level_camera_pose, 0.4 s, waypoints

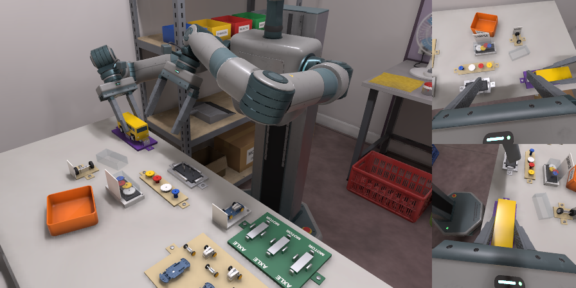R -289 541 1020, 39 82 -42, -74 0 -68, 47. L -162 449 886, -43 85 -29, -67 -8 74, 128. Base. Camera 589, 0 52 86, 100 0 0
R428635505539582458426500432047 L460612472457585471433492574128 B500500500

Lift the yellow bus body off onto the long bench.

R428626505539582457426500433037 B500501500
